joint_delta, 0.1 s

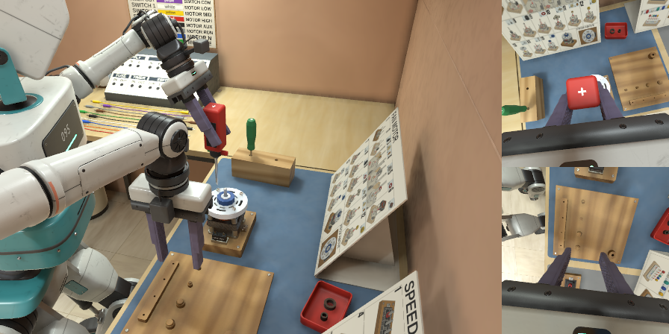R joints 139 50 -125 114 -61 83 -16, 390 -236 178, 0 0 -100, 94 -35 0, 60. L joints 118 31 -85 108 95 -84 55, 473 43 279, 44 -21 -87, -42 -91 0, 42. Torso joints 285. Camera 482 -753 716, 7 83 -55, 100 -8 0

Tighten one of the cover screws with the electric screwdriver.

R500500500500500499501500 L496503498507495503504490
